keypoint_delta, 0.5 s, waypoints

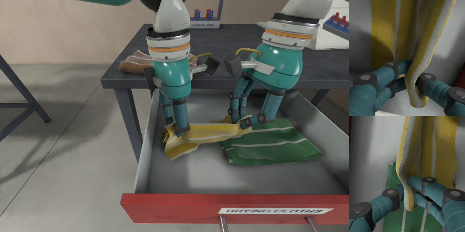R 145 212 220, -9 99 -7, -27 4 96, 0, tips 0 -6 146, 12 8 147, -12 13 146. L 5 224 215, 8 100 -4, 28 -6 -96, 0, tips 0 11 145, 12 -2 147, -12 -3 144. Base. Head 0 42. Camera 1039, 0 67 74, 100 0 0

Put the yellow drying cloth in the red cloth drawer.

R499533481499494473499498472t500530480i500474486m500479490 L500528481498496473498500473t500472483i500524486m500517490 B500500500 E500499
